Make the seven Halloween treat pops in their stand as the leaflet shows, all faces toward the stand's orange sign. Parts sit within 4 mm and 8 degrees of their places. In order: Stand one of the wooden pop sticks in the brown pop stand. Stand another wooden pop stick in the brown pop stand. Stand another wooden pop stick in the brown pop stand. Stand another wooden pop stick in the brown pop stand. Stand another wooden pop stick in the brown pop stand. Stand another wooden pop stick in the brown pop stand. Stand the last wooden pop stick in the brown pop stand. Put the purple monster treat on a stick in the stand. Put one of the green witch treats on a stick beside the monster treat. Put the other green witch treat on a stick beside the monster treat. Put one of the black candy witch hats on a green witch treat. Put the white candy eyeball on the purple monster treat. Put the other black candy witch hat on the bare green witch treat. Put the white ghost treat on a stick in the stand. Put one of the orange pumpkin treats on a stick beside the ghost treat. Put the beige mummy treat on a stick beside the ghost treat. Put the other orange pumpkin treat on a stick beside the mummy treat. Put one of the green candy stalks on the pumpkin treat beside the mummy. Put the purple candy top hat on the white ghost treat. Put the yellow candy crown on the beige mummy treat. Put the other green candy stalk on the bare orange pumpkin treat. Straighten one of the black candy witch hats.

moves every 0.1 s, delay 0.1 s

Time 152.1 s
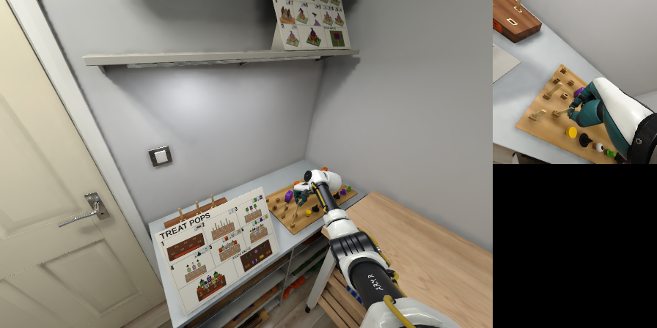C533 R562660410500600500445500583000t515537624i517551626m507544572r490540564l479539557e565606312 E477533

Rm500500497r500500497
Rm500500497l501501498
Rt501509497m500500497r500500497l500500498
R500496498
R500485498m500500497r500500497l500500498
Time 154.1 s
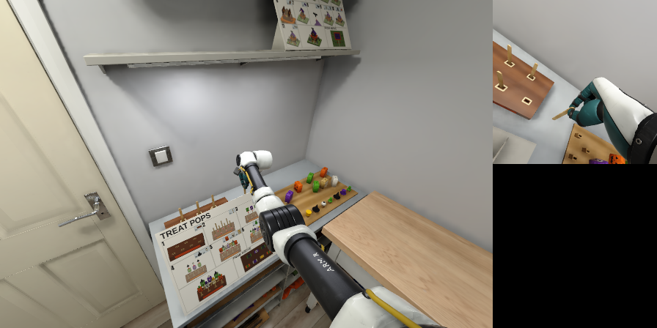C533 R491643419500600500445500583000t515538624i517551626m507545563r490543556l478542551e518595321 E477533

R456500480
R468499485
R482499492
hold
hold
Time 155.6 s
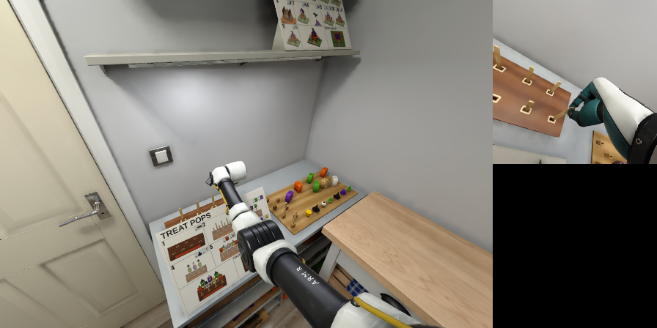C533 R475651412500600499455501589000t515538624i517551626m507545563r490543556l478542551e509599315 E477533

hold
hold
hold
R499499498
R500501499
R500503499
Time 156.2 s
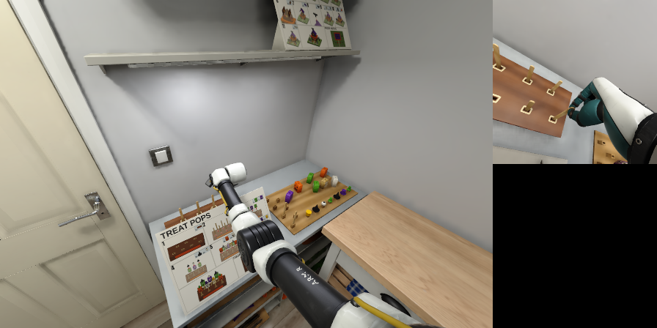C533 R475651412500600499455501589000t515538624i517551626m507545563r490543556l478542551e509599315 E477533

R500504499
R500504498
R500503498501501500500
R501503497
R501504496
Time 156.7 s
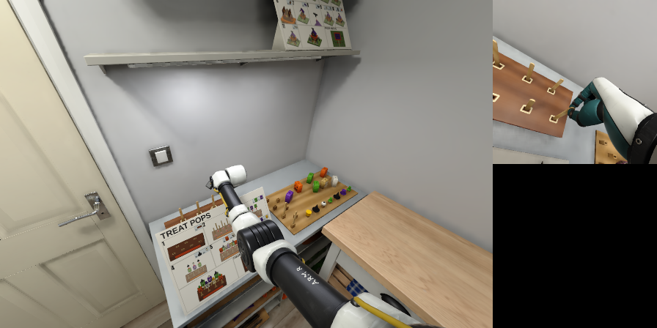C533 R475654412500600500456500590000t515538624i517551626m507545563r490543556l478542551e509599315 E477533

R501504496
R502504496
R502503496
R501503496
R501504496
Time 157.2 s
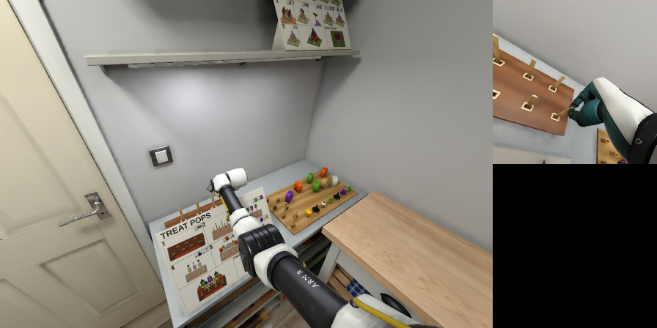C533 R476657411500600500456500590000t515538624i517551626m507545563r490543556l478542551e509602313 E477533

R501504497
R501504496
R501503497
R501502497
hold
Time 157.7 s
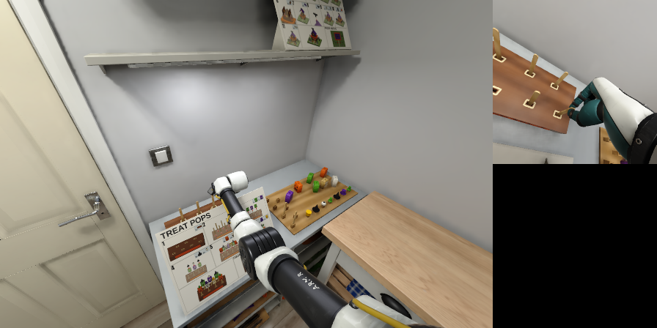C533 R476659410500600500456500590000t515538624i517551626m507545563r490543556l478542551e510603312 E477533

hold
R500499498
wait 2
Rt501504499i500496499
Rt500499500i500500501
Rt500498500i500502500
Rt500496500i499504500
Rt500492500i498513500m500499503r500499502l500499501
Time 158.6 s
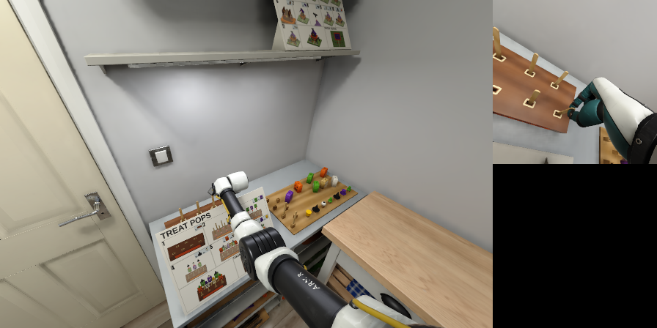C533 R477660410500600500456500590000t515536624i517552626m507545563r490543556l478542551e510604312 E477533

Rt500491500i498517499m500500506r500497503l501498505
Rt500496500i499510499m500500506r500498506l500499503
Rt500501500i500503500m500500503r500499504l501498503
R499490498i500498500m500500502l501498503
R499478498i500498500m500500502r500500502
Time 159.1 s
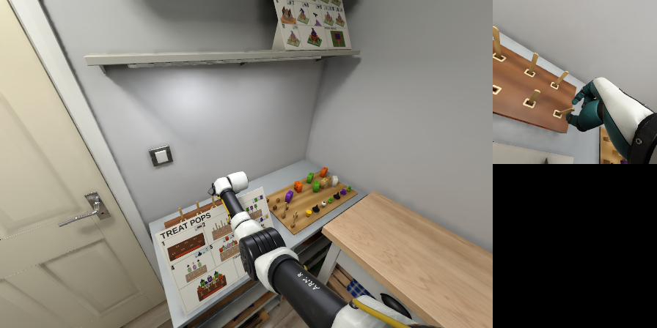C533 R477660410500600500456500590011t515529624i515565626m507544569r490540561l478540555e510604312 E477533

R503462500500499500500r500500502l500500502
R510451503m499500502r500500502l500500502
R526454511499499501500m499500502r500500502
R543471520498498503500m500500502r500500502l500500501
R558489526498497504500m500500502l500501501
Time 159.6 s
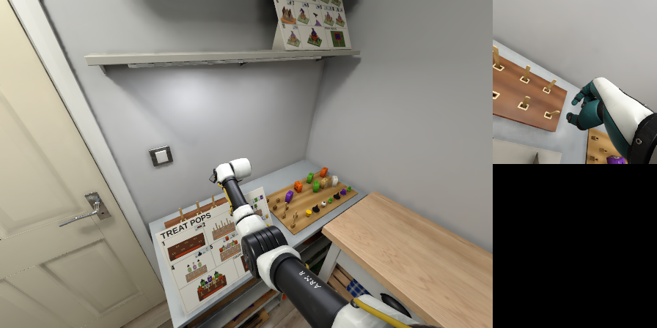C533 R483642413499600499455500589009t515530624i515564626m506544572r490540565l479538559e516601317 E477533

R565502525498496504500
R567508516498496504500
R567509506499497504500
R567509494499497504500
R567510483499497503500
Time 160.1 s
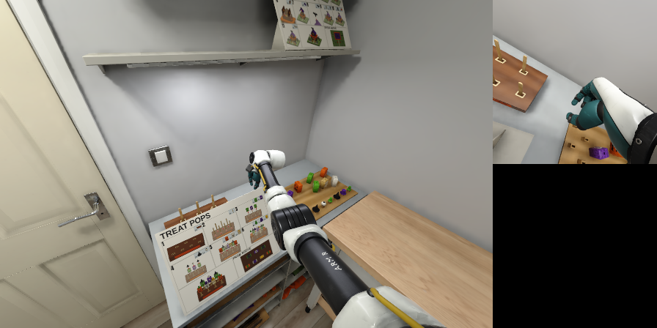C533 R511644422493600496450500587009t515530624i515564626m506544574r490540566l478539560e531594324 E477533

R564508477498497503500
R558507475498497503500
R548505479
R537505483499498502500
R524502488
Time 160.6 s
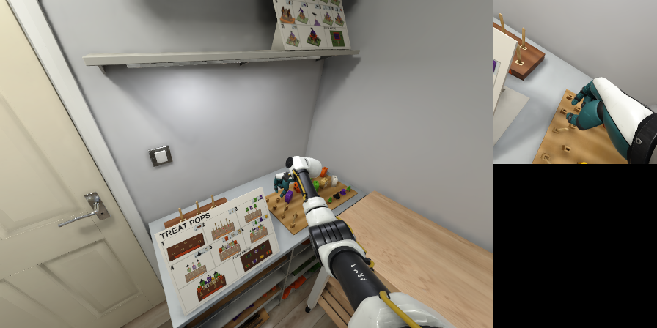C533 R541648414489599493446500584009t515530624i515564626m506544574r490540566l478539560e555603318 E477533

R511500493
hold
hold
hold
hold
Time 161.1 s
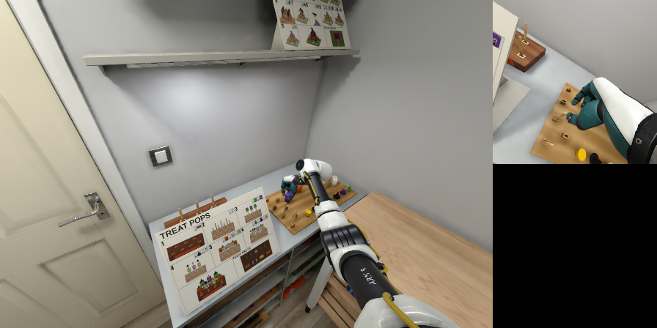C533 R547650411488599492445500583009t515530624i515564626m506544574r490540566l478539560e560604316 E477533

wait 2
R501510498
R502522498
R501527498
R500521499500500500500
R499512498
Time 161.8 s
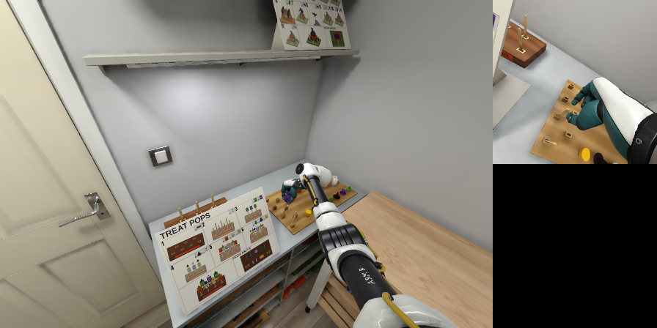C533 R548658411487599492445500583009t515530624i515564626m506544574r490540566l478539560e558604317 E477533

hold
hold
hold
hold
hold
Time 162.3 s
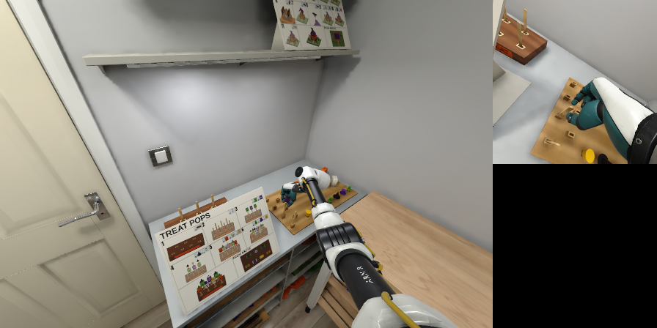C533 R548661411488599492445500583009t515530624i515564626m506544574r490540566l478539560e557604317 E477533

hold
Rt500505500i500495500
hold
Rt500505500i501494500
Rt500505500i501494500
Rt500505500i501494500
Rt500505500i501494500
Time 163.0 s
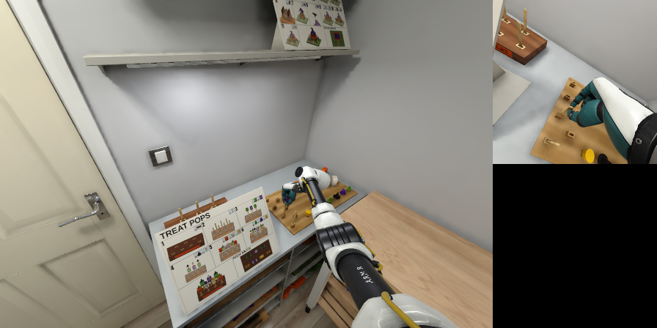C533 R548661411488599492445500583000t515537625i516556626m506544574r490540566l478539560e557604317 E477533

Rt500505500
Rt500503499i500496499
Rt501507497i501492497m500500498r500501498l501500498
Rt501508496i501490496m500500497r500500497
Rt501510497i502490497m500500497r500500497l501500497
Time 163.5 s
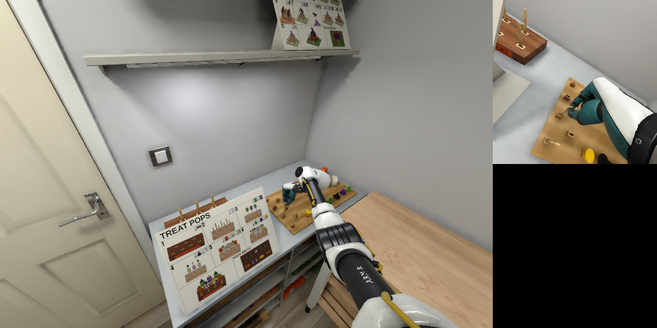C533 R548661411488599492445500583000t515539625i516553626m506544573r490540565l479539559e558604317 E477533

Rm500500497r500500497
Rm500500497r500500497l500500498
Rm500500497r500500497l500500498
hold
R499496498m500500497r500501497l500501498
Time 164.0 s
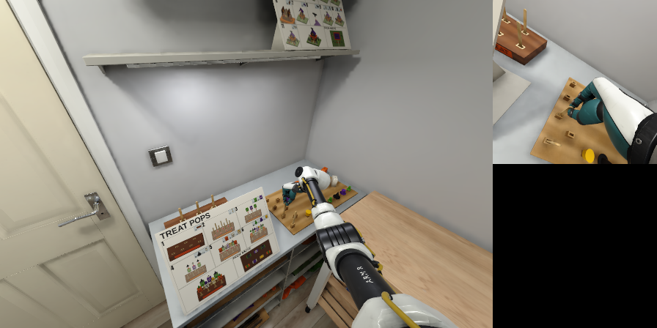C533 R548660411487599492445500584000t515539625i517552626m506544568r490540560l479539555e558604317 E477533

R499486498
R499473498m500500497r500501498l500501498
R497459500
R491452502m500501498r499501498l500501498
R476455510
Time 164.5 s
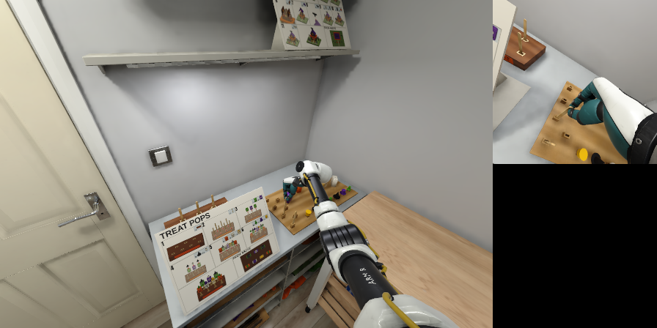C533 R547650411488599492445500584000t515539625i517552626m506544564r490541557l479541552e559604316 E477533

R460464516500501500500
R445475518t502510497m500500499r500502499
R440482513500501500500
R439485499500501500500
R443486484
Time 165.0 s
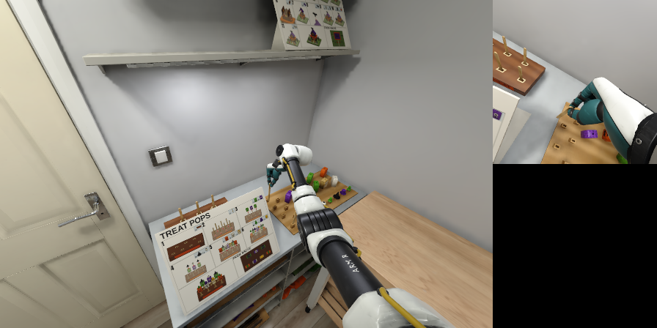C533 R525636418487599492446500584000t515539625i517552626m506545563r490543555l478541551e545597323 E477533

R451487473500501500500
R459489470500501500500
R467492474500501500500
R475494481
R486496489
